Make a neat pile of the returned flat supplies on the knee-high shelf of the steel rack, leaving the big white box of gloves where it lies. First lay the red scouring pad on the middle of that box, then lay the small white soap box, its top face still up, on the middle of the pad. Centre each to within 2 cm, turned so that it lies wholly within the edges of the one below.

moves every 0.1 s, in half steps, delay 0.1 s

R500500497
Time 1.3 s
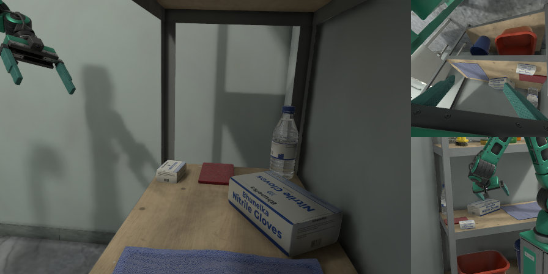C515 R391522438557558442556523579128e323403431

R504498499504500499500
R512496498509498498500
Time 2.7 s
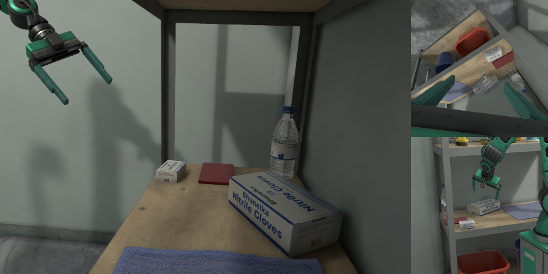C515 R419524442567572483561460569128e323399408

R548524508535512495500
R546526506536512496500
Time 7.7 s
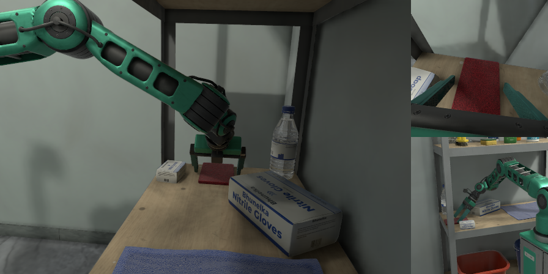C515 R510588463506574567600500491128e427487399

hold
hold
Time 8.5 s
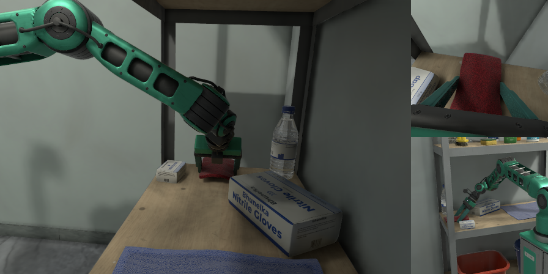C515 R510588463506574567600500491103e427487399

R499496498
R499488498
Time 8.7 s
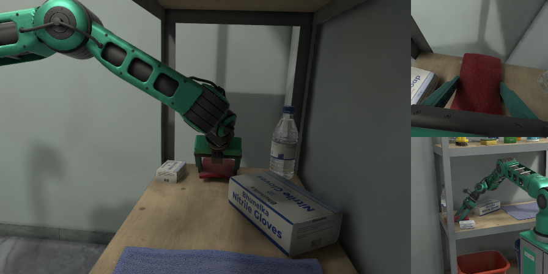C515 R510588463506574567600500491103e427487399

R499478498
R497466500
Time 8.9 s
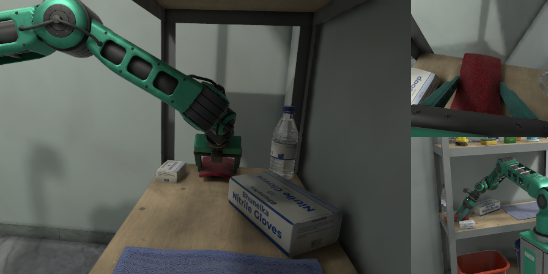C515 R510586463506574567600500491103e427487399

R497466500
R497472500500502500500
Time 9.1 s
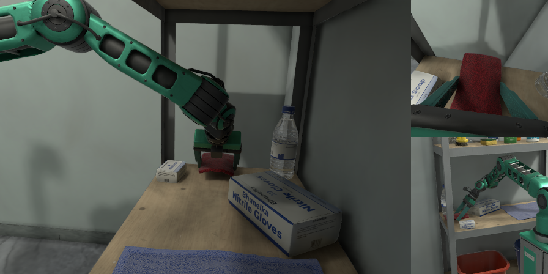C515 R510583463506574567600500491103e426484399

R499482498
hold
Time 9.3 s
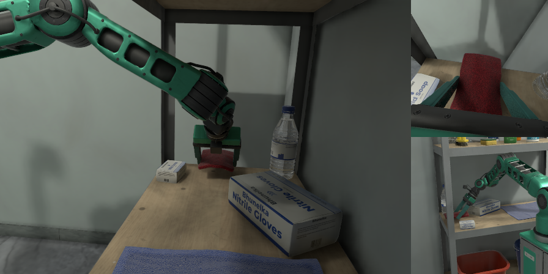C515 R510580463507574567600500490103e426481400

hold
hold
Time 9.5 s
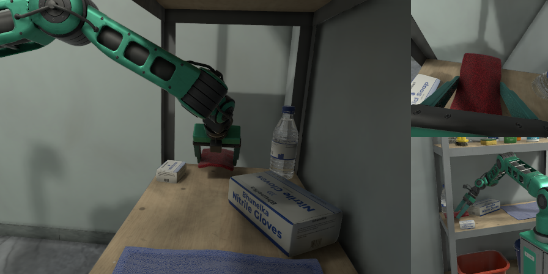C515 R510580463507574566600500490103e425480400

R499496496501506502500
R498494491501512502500
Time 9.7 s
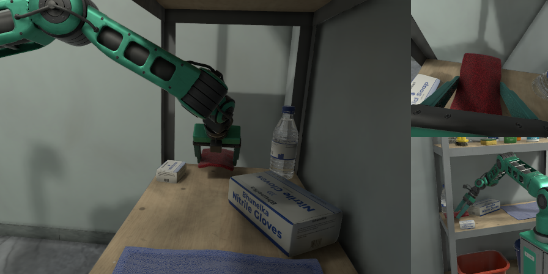C515 R510580463507574567599500490103e425480400

R499490486500520500500
R499490483500528500500
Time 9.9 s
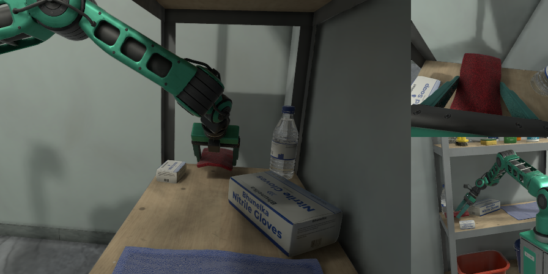C515 R510579461512574566598500481103e423474401

R498488478500532500500
R498488476500536500500
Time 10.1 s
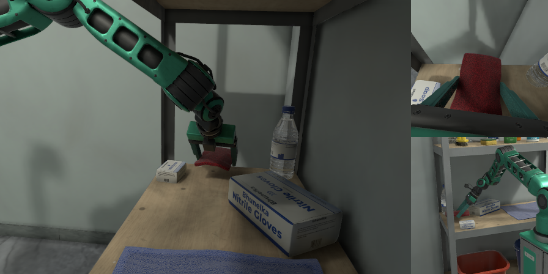C515 R509578460518574565596500473103e422470402

R500488474500538500500
R500488474500538500500
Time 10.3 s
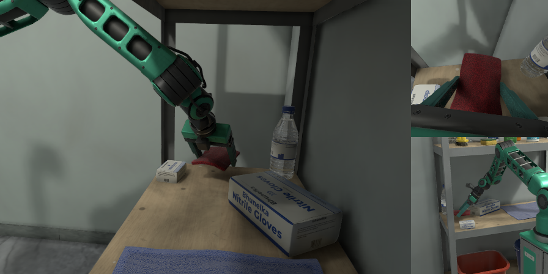C515 R509576457530574561590500456103e417460405

R501488473500536500500
R503486475500536500500
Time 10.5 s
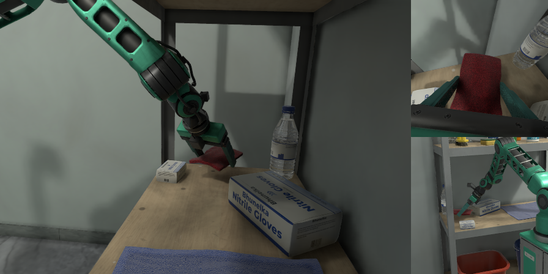C515 R509576454536574558585501447103e415457406

R504488473498536501500
R504488473498536501500
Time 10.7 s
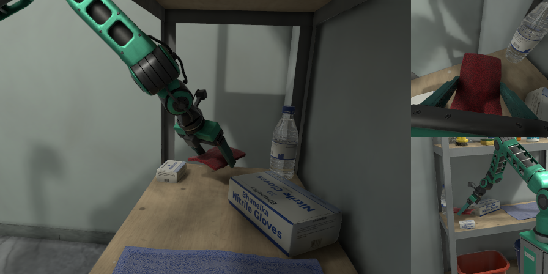C515 R510574452543574552576501435103e412452408

R506488472500536500500
R506490469500536500500
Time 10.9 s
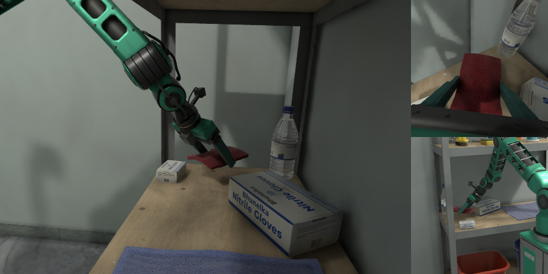C515 R510573449550574545567501426103e409448411

R507490471498538501500
R509488470498538501500
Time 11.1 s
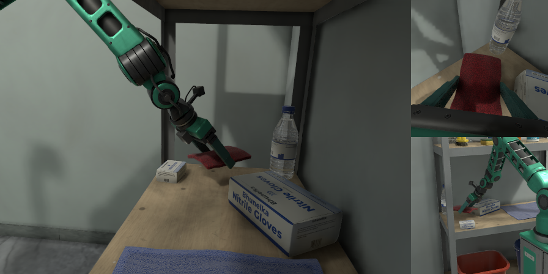C515 R511572445557574536553501415103e405443414

R509488470500538500500
R510490468499538498500
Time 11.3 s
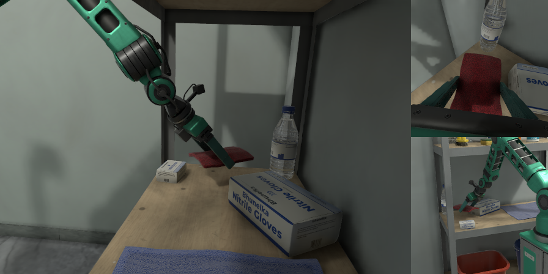C515 R512571442561574528540501408103e403441417

R510490468500538500500
R512490467500536500500
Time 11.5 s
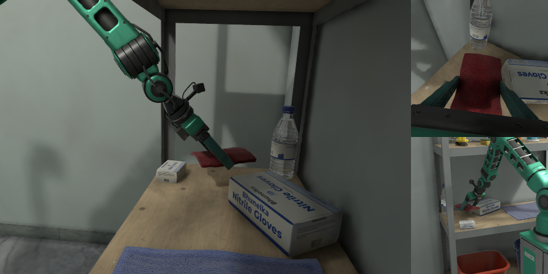C515 R513570439564574521530501405103e402440419

R515490465498536501500
R515490467498538501500
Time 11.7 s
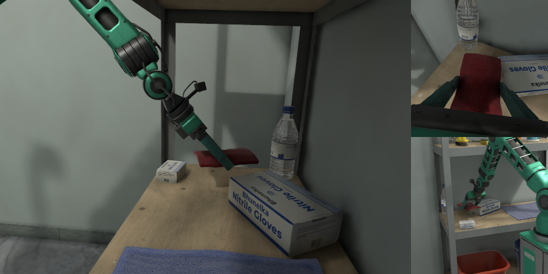C515 R515569435567574510513501401103e400439423

R515490465499538498500
R515490465499538498500
